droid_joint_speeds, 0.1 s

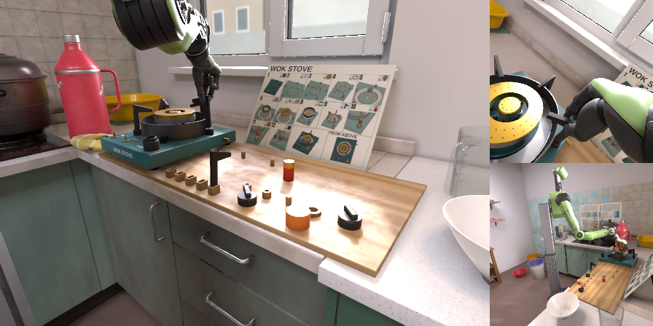R joints 15 12 82 -59 29, 584 -274 978, 8 8 -99, 90 -43 4, 3, tips 15 37 124, 24 55 126, 7 56 125, -10 42 56. Torso joints 931. Base. Camera -310 -363 1097, 94 -3 -35, -4 -100 -2

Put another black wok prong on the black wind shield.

[-0.01, 0.00, -0.01, 0.03, 0.00, 1.00, 0.000, 0.000, 0.000, 0.000, 0.000, 0.000, 0.000, 0.000, 0.000, 0.000, 0.000, 0.000, 0.000, 0.000, 0.000, 0.00]
